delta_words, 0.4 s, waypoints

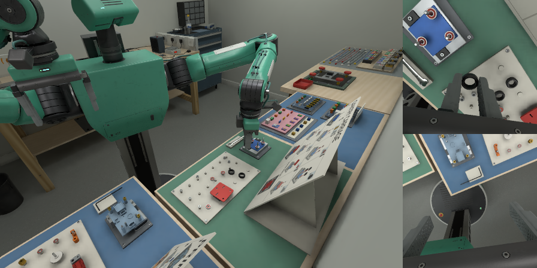R -329 215 418, 0 100 0, -85 0 -52, 110. L 148 469 596, 0 100 -1, -6 -1 -100, 23. Camera 556, -3 58 82, 100 5 0

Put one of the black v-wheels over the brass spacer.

R right 0 tipaway 0 L right 35 down 3 away 71 tipaway 0 close 23
